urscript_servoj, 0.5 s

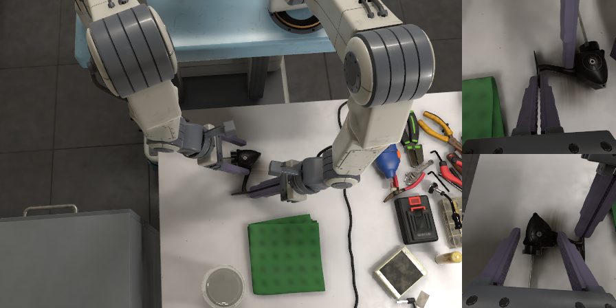R joints -20 50 139 119 41 -13, 529 51 38, 0 60 -80, 100 1 0, 58. L joints 6 55 122 77 38 4, 608 77 18, -3 -60 -80, -100 6 0, 3. Torso joints 680. Camera 818 4 980, -30 2 -95, 7 100 0
servoj([-0.3443, 0.8664, 2.4247, 2.0815, 0.7078, -0.2230]) # right
rq_move(70) # right
servoj([0.1130, 0.9548, 2.1365, 1.3363, 0.6596, 0.0775]) # left
rq_move(245) # left
set_torso([0.680])

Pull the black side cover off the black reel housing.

servoj([-0.3582, 0.8792, 2.4104, 2.0829, 0.7129, -0.2183]) # right
rq_move(198) # right
rq_move(255) # left
